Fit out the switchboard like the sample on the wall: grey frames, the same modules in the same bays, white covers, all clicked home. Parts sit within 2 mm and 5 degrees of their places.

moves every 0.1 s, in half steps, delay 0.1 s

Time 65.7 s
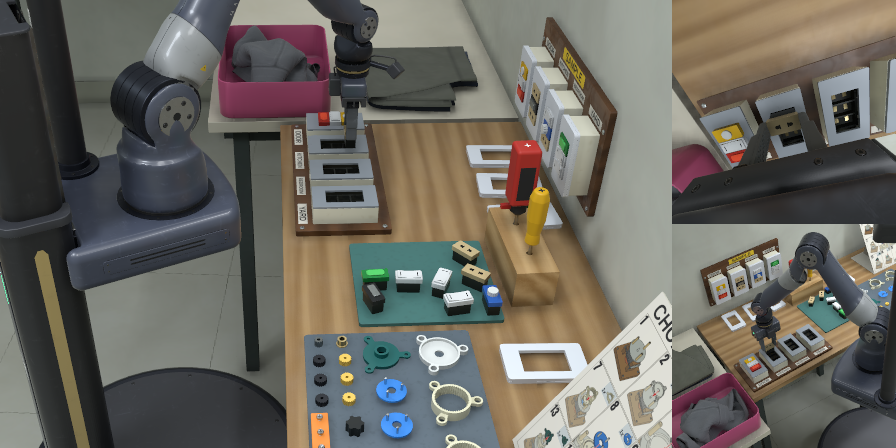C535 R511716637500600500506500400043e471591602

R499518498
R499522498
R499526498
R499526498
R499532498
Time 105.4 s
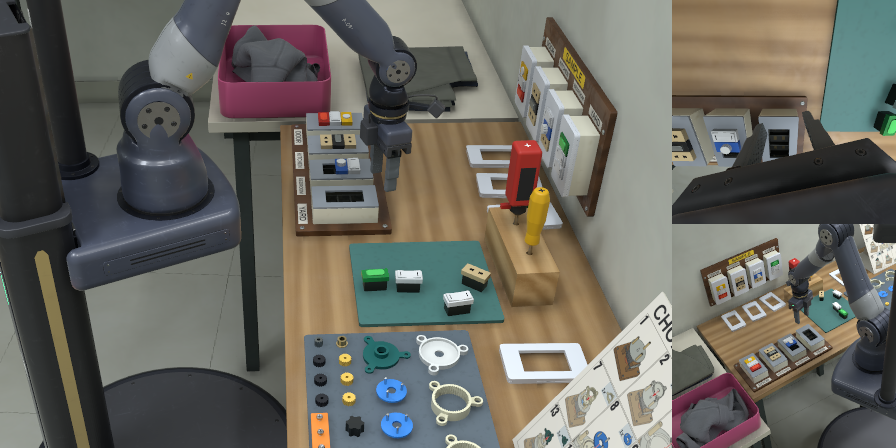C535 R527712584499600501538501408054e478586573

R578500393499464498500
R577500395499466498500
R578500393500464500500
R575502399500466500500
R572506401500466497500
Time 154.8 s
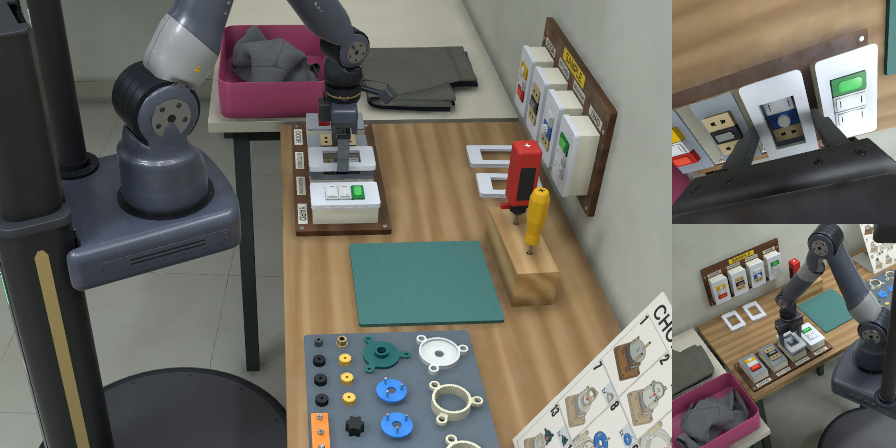C535 R506716613500600500506500400075e470585590

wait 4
R500506497
R500512497
R500516497
R499516498
R499516498
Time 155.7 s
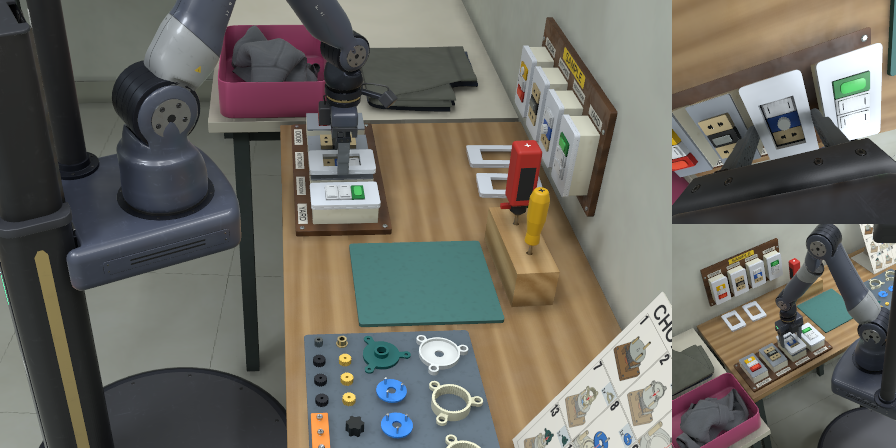C535 R506718613500600500506500400075e472586591

R499518498
R499518498
R500518500
R500518500
hold
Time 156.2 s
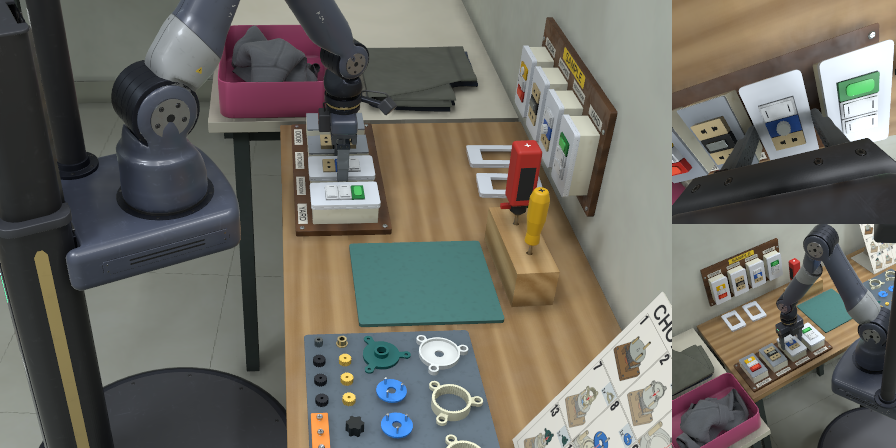C535 R506722613500600501506501400075e474588592

hold
R500510500
R500502500500500500510
R500500500500500500508
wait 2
R500494497
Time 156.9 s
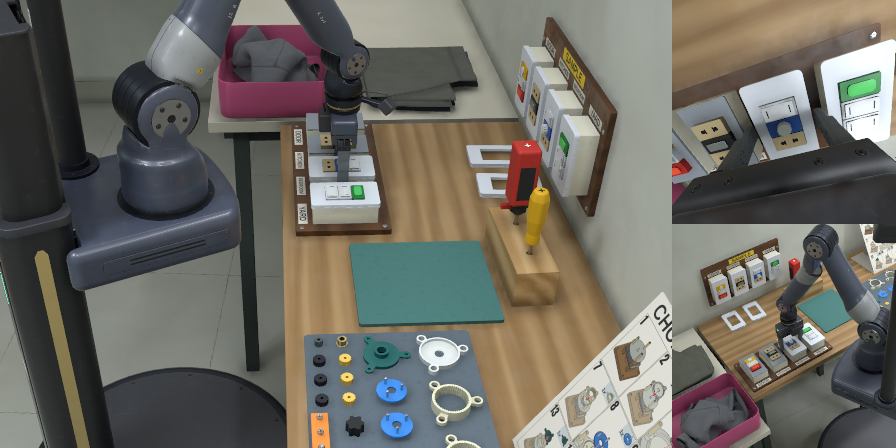C535 R506722613500600501506501400083e474588592

R500476497
R506460498
R532464502500502500500
R564478503498502501504
R598492503498504501500
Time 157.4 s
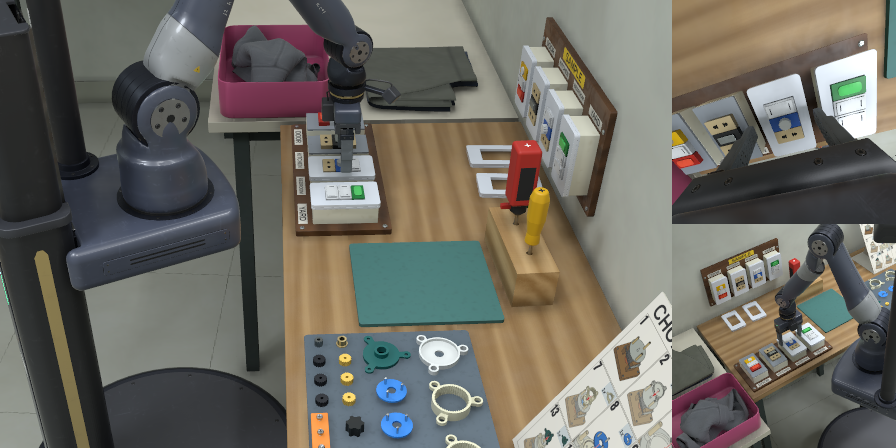C535 R508716613500600501506501400083e471585589

R620498506500504500500
R632500507502504499500
R632500507502504499500
R633500506500506500500
R632502507
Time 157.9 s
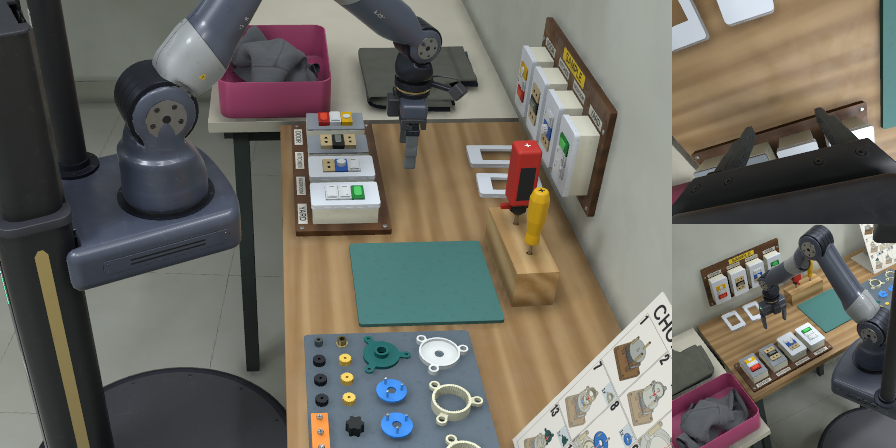C535 R541714614500600500502500400087e487596590

R630506508500504497500
R626514507500504497500
R601536504
R571558502502502499500
R535552502
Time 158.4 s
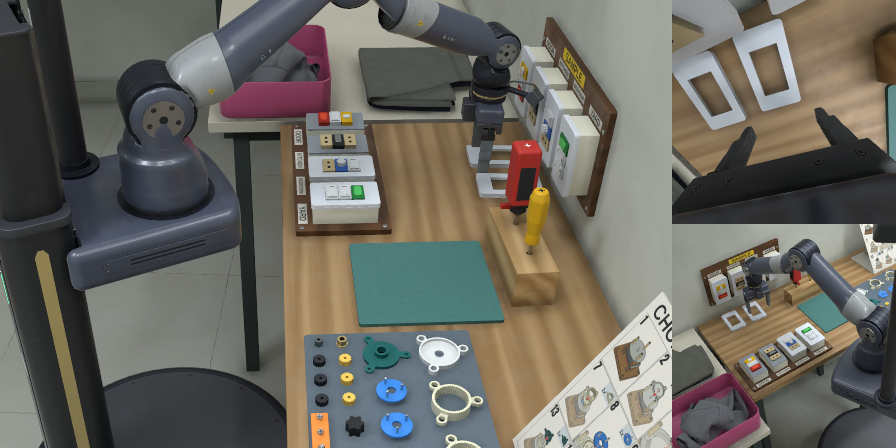C535 R575719616499600500498500400087e505620591

R510536502500502497500
R501518502
R497510500
hold
hold
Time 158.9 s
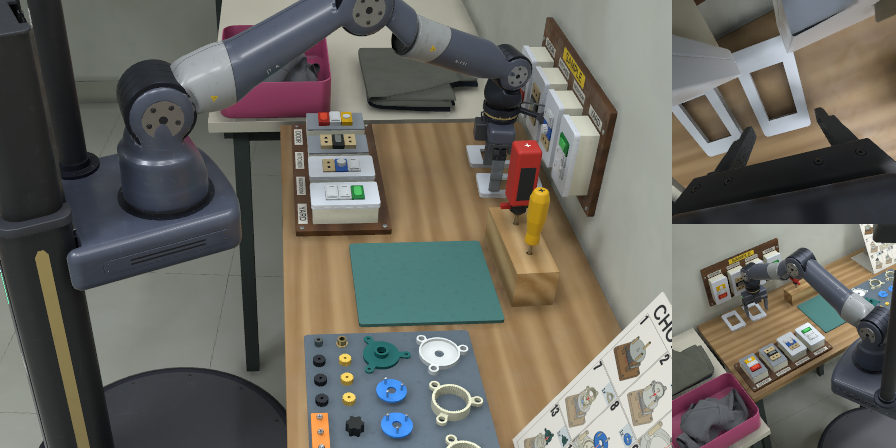C535 R580728616500600500497500400087e510629592

hold
R500498500
R500500500
R500514500
R498526501
R497524500
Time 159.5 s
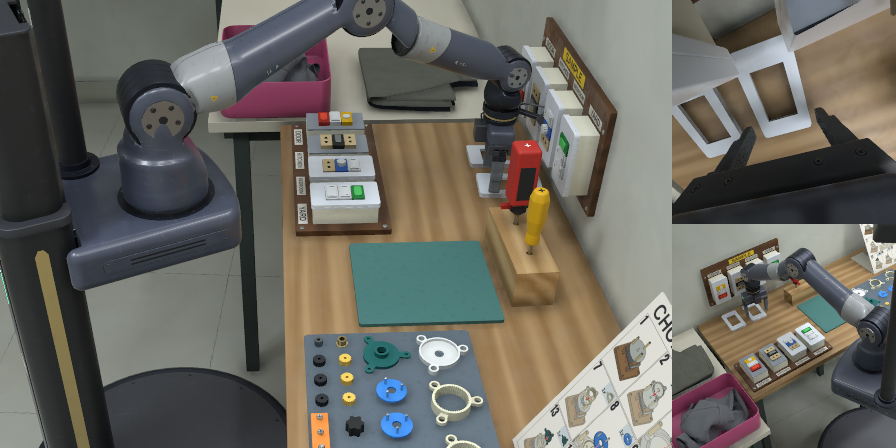C535 R580729616500600500497500400087e510630592

R499512498500500500478
R499504498
hold
hold
R494494499
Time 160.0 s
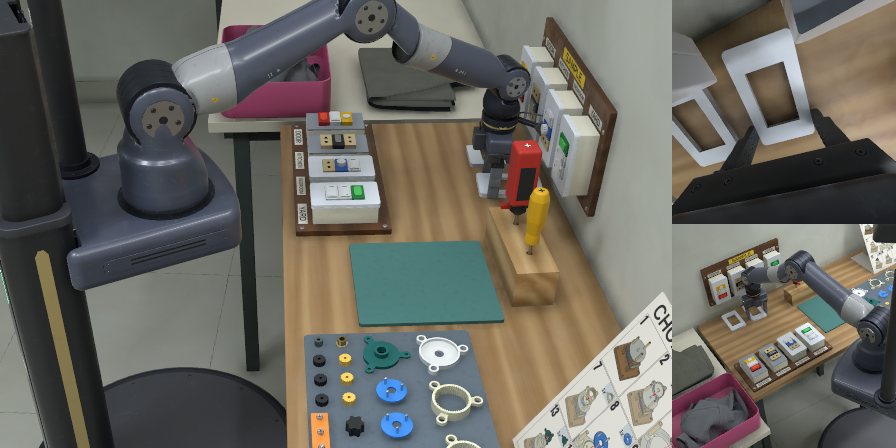C535 R580733617500600500497500400076e511632592

R477472503500498500500
R453446509
R417420518500498500500
R386414525500496500500
R370438527
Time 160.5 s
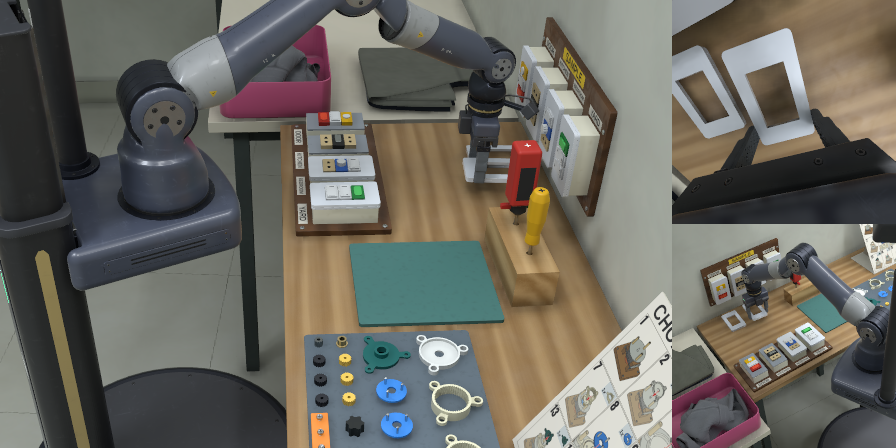C535 R570723619500600500498500400075e504618593

R368472527498496501500
R366492528
R366498528500496503500
R366498528501496502500
R370498527500496500500
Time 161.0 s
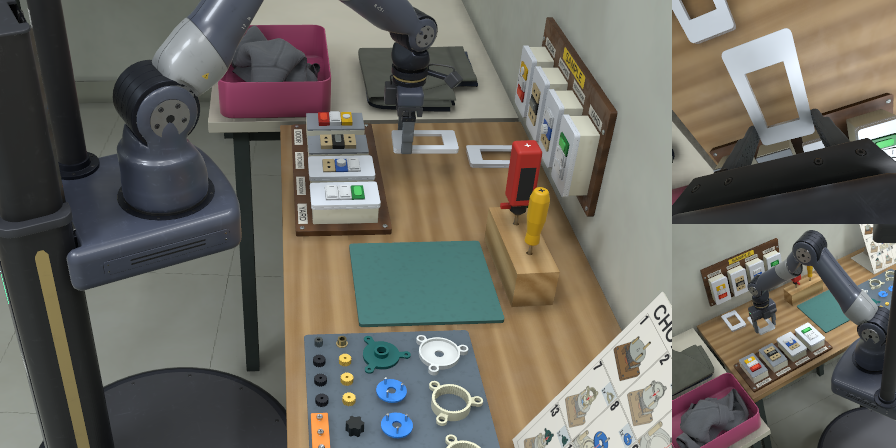C535 R534715627500600500502500400075e483596596

R368498527500496500500
R374498525501496502500
R395498520
R426500516
R461504509
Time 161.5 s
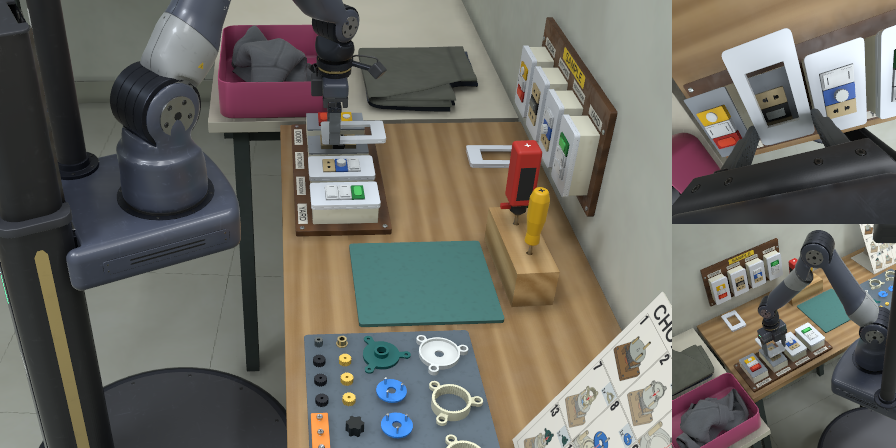C535 R500714635500600500505500400075e465587600

R488508502500498500500
R499508498
R500506500
hold
hold
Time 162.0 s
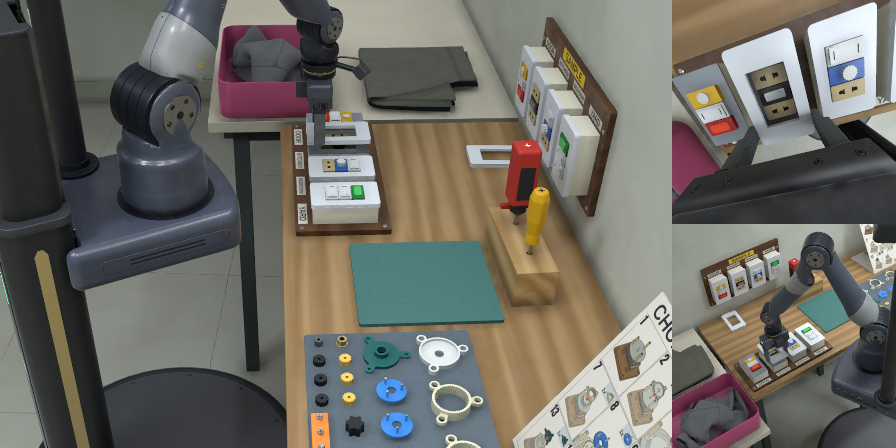C535 R495716636500600500506500400075e464587602

hold
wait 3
R500506497
R500512497
R500514497
R500516497
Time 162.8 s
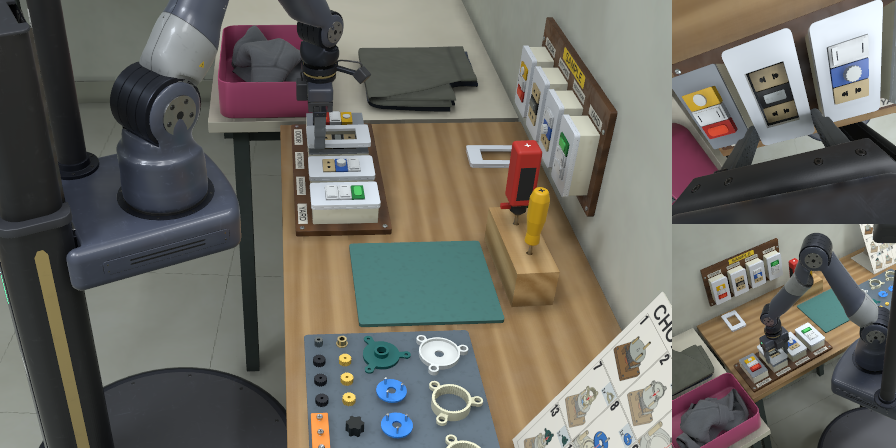C535 R495718636500600500506500400075e464588603

R499518498
R499516498
hold
R500502497
hold
hold
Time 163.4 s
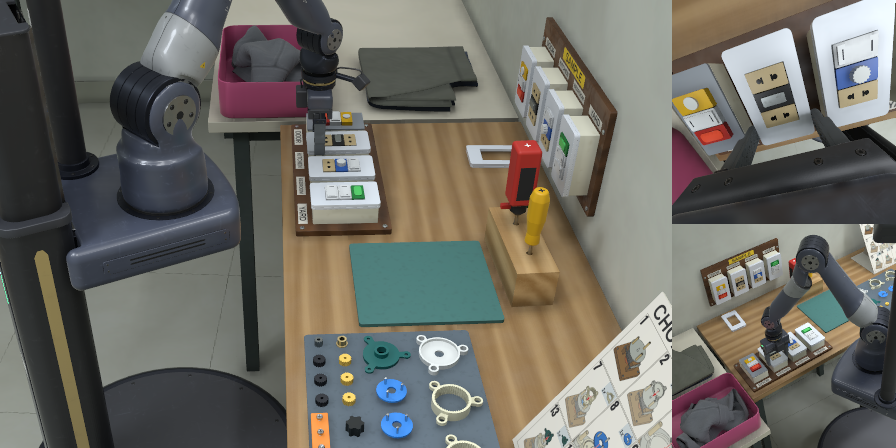C535 R495722636500600500506500400075e466590605

R500500500498502501510
R504500499498502501508
R523498500
R544498500
R559500504
R568500505503500495490
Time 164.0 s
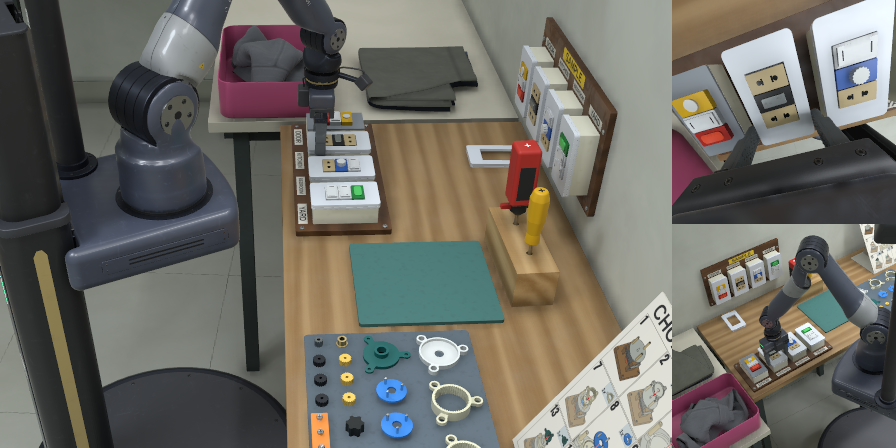C535 R495721636497600499506499400076e468591605

R532502498500500497483
hold
R507498499
hold
R507504499
R507510499
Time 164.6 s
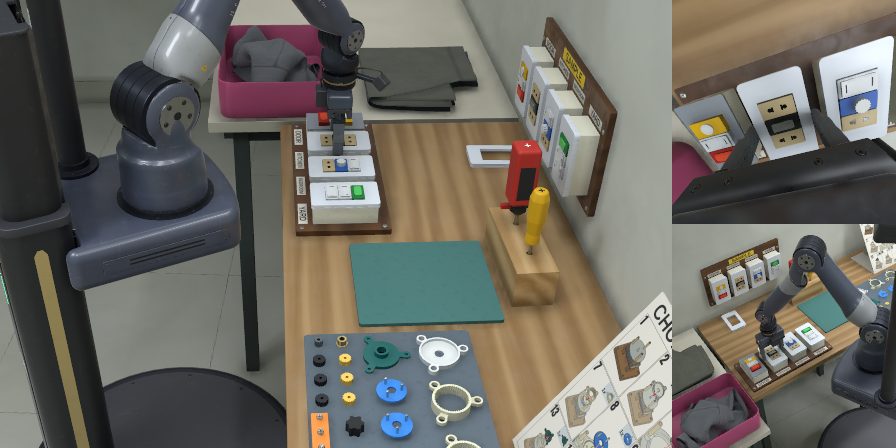C535 R504722637498600500506500400075e471592604

R507514499
R507520499
hold
hold
R507510499
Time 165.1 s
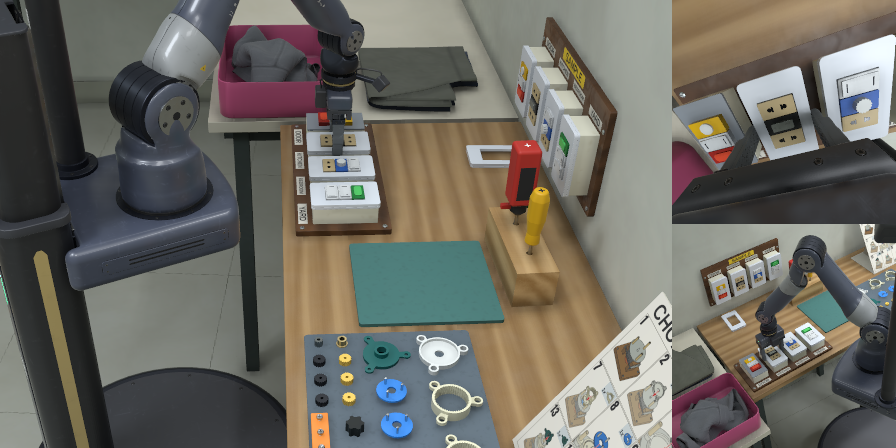C535 R503722637498600500506500400075e472593605

R507502499500500497510
R507500499500500497508
hold
R500498497499500498500
R499494498
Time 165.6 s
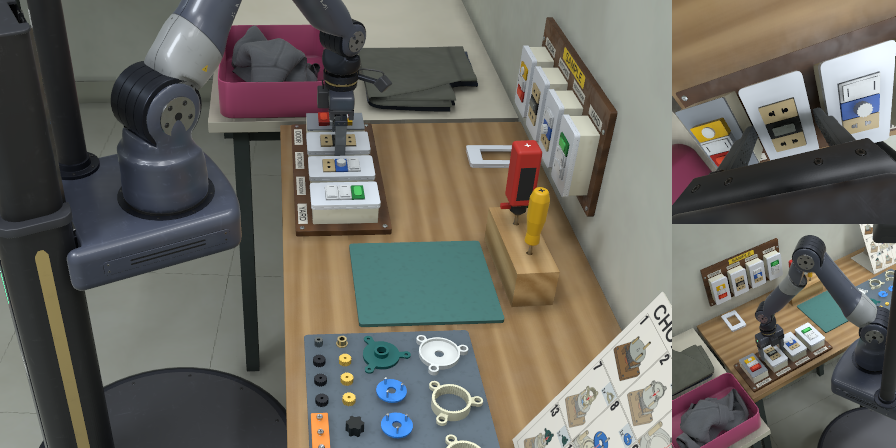C535 R505722637499600500506500400083e472593604

R500476500
R507458499
R531462501
R563478505500502500504
R597492509
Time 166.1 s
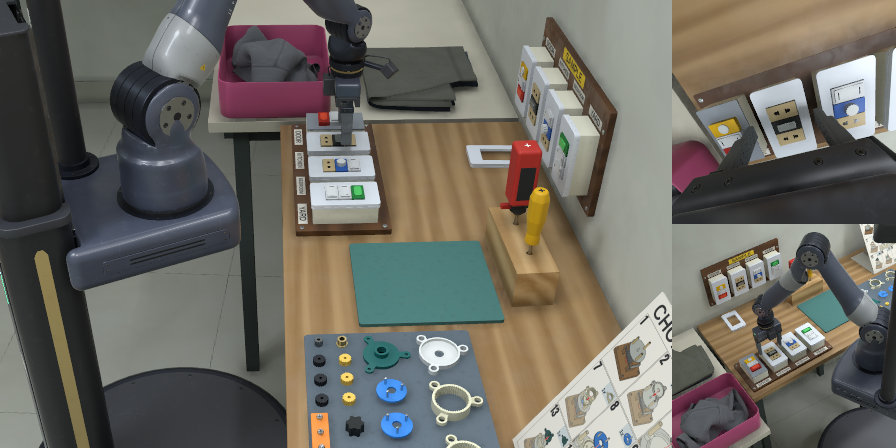C535 R508715637500600500506500400083e470590602

R622498512500502500500
R631500513
R631500513502502499500
R631500513502504499500
R630502511
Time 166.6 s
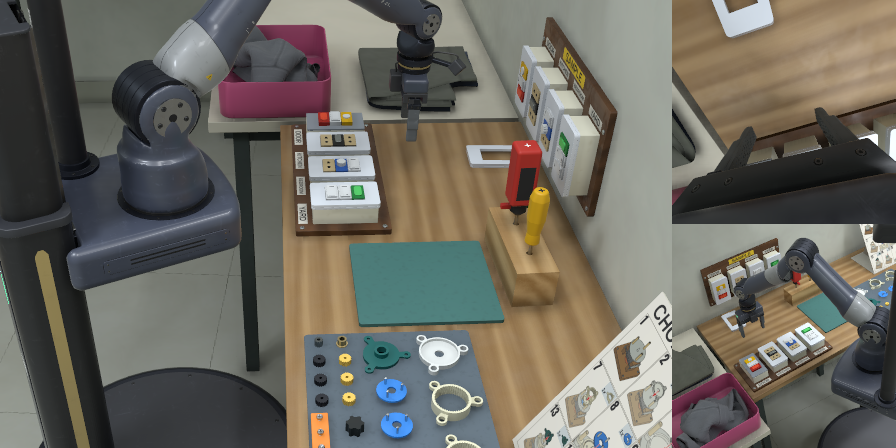C535 R544714641499600500503500400087e486603603

R622504512
R618508513500502497500
R597528512
R576552508
R547556504502502499500
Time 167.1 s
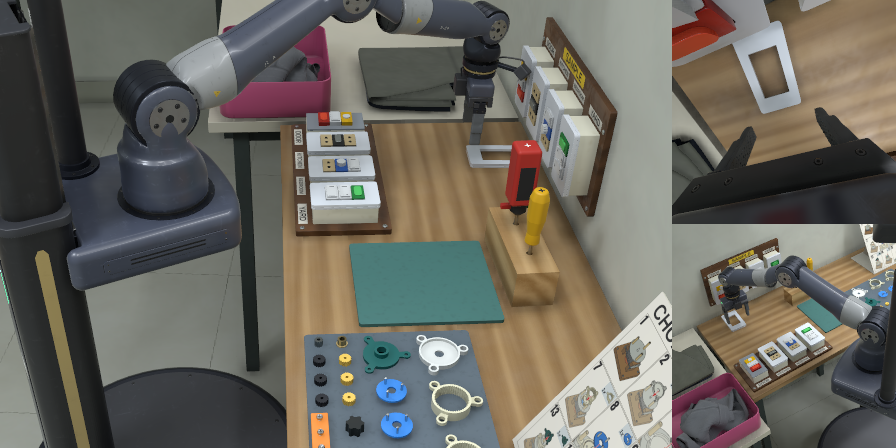C535 R574719644499600500501500400087e504629605

R520544502
R503522503
R498508501
R499502498
hold
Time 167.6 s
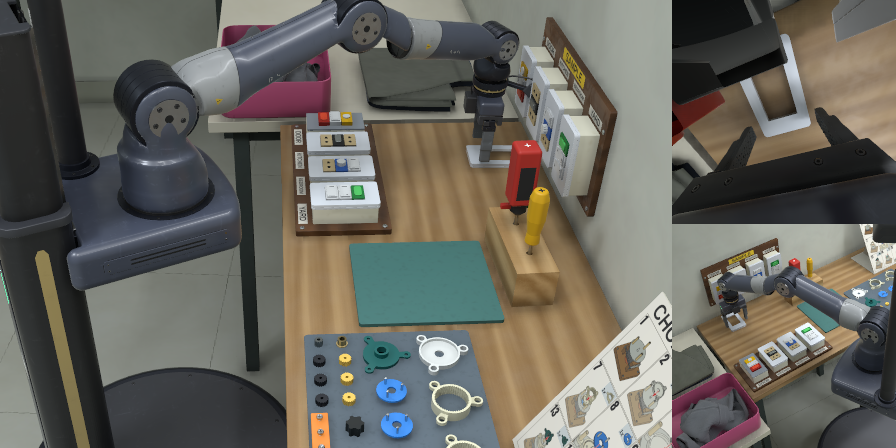C535 R579728644500600500501500400087e508643606

R499498498
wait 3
R497514500
R497528500
R497526500
R500512500500498500478
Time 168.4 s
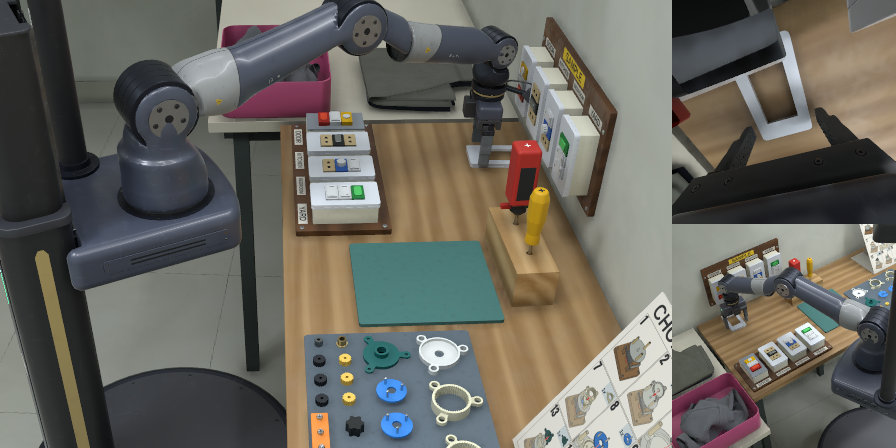C535 R579731644500600500501500400087e508645606

hold
hold
hold
hold
hold
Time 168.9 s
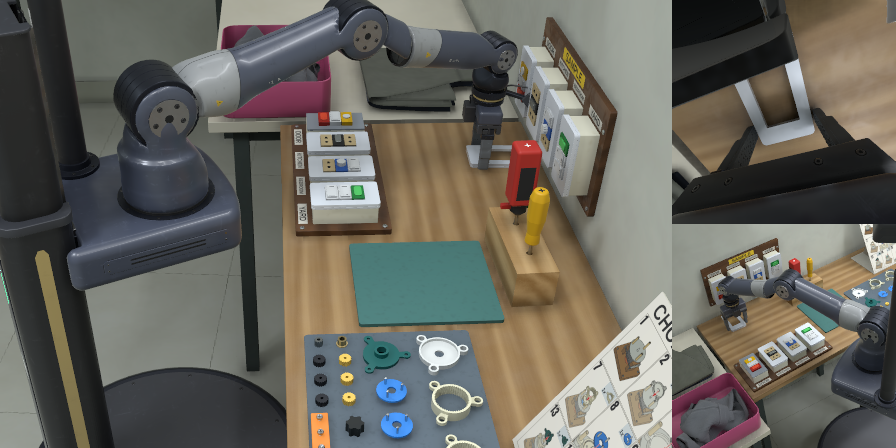C535 R579733645499600500501500400077e509647607

hold
hold
R494494499
R476472502
R454446506
R418422512
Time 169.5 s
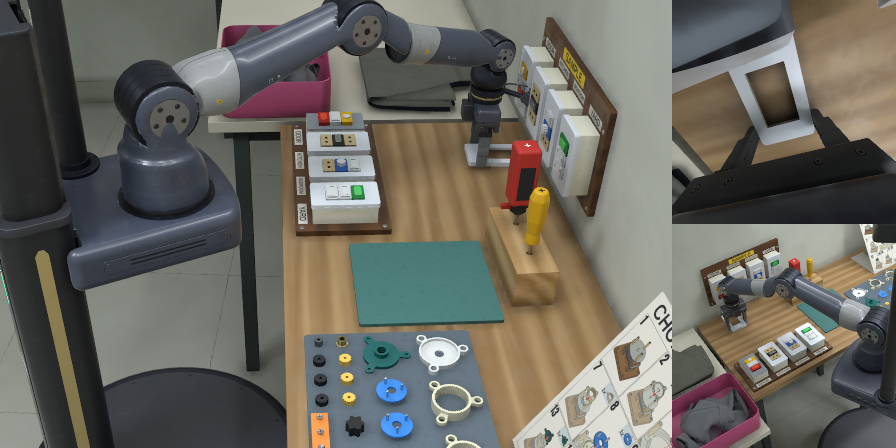C535 R577731645499600500501500400075e507642607

R386414518500498500500
R368436521
R364470522498498501500
R365492521498498501500
R365496521
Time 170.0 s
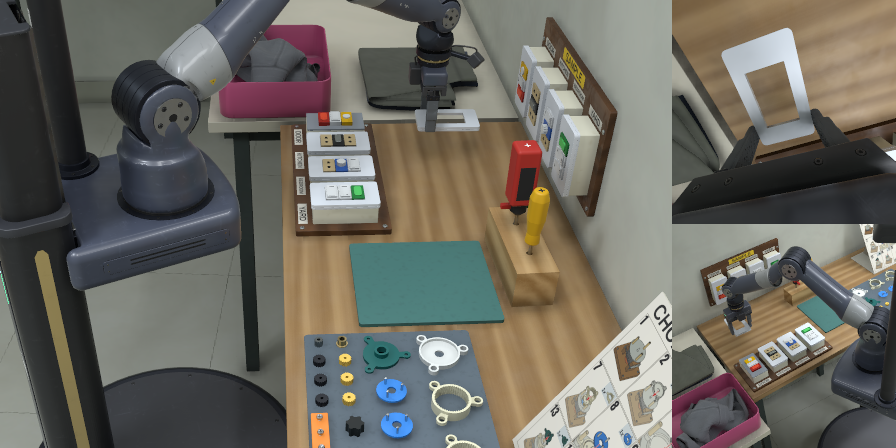C535 R547715650500600500503500400075e490610608

R368498521498498501500
R367498523
R365498521501498502500
R371498519501498502500
R394498516
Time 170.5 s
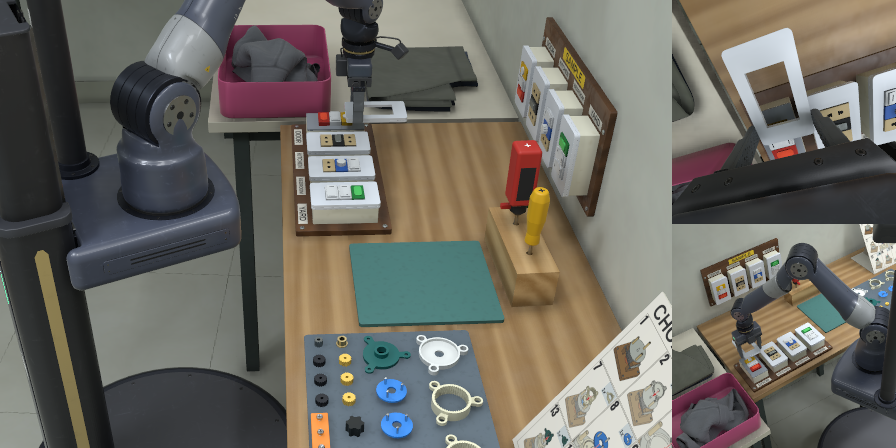C535 R511714657500600500504500400075e471597611

R426500511500498500500
R463506504
R488510502
R499508498
R500504497
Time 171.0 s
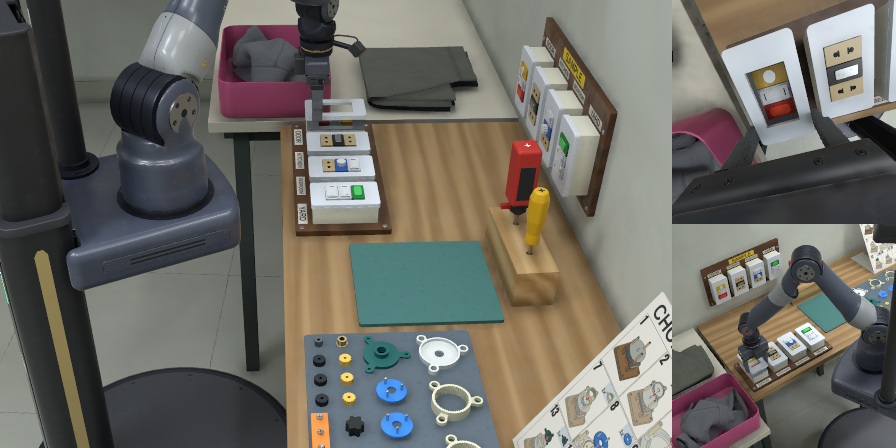C535 R493716660500600500506500400075e462594614

hold
hold
hold
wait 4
R500504497
R502512499500498500500
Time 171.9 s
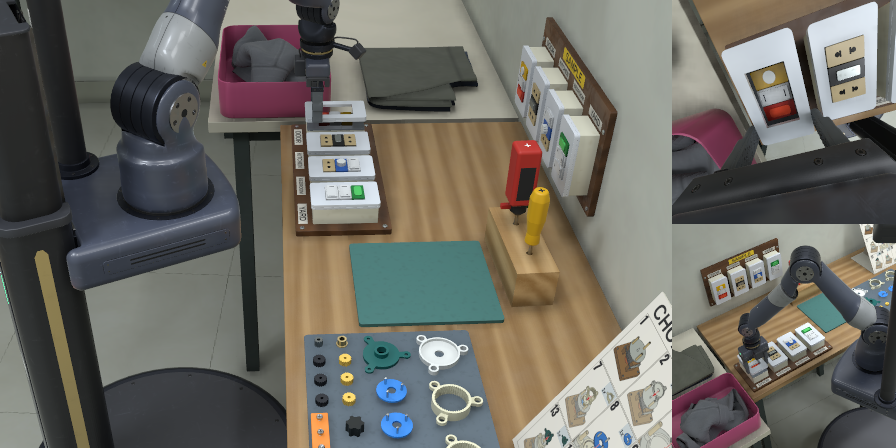C535 R493717660500600500506500400075e463594614

R502516499
R500514500
R499516498
R500516497
hold
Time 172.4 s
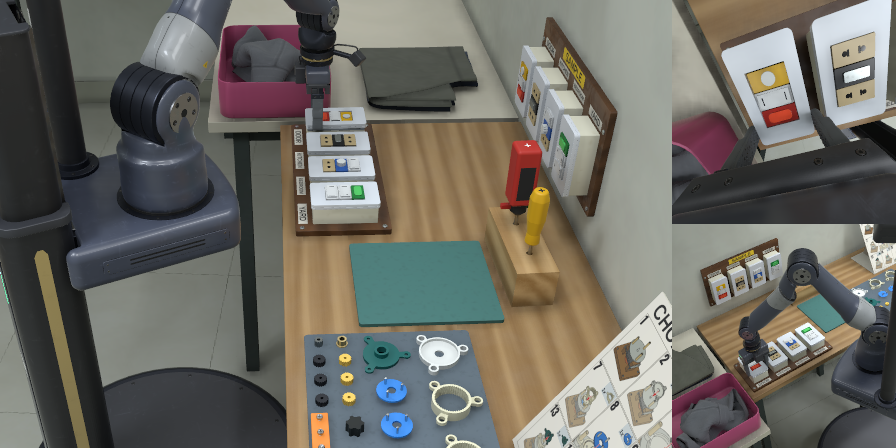C535 R493721660500600499506499400075e464596616

R500502497
hold
hold
R500500497500500500510
R504498499500500500508
R523498500
